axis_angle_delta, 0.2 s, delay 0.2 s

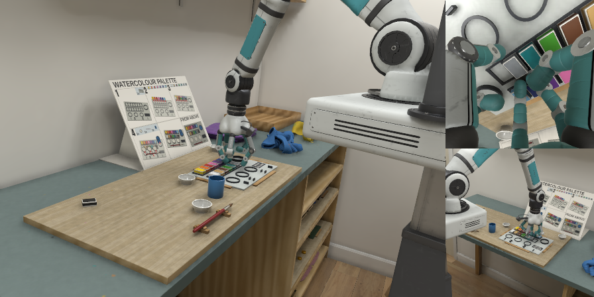R 543 -56 44, 0 0 -100, 97 23 0, 34, tips 0 -41 146, 26 -8 108, 10 14 147, -9 14 147, -26 -8 109. Base. Camera -186 875 406, 62 -74 -27, -75 -65 9

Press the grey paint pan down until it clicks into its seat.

position: 2.9 0.7 1.0; rotation: 0.21 -0.97 -0.13 3.8; gripper: 3.6; thumb: 0.0 0.0 0.0; index: 0.0 0.0 0.0; middle: 0.1 0.1 -0.1; ring: -0.2 0.1 0.0; little: 0.0 0.0 0.0
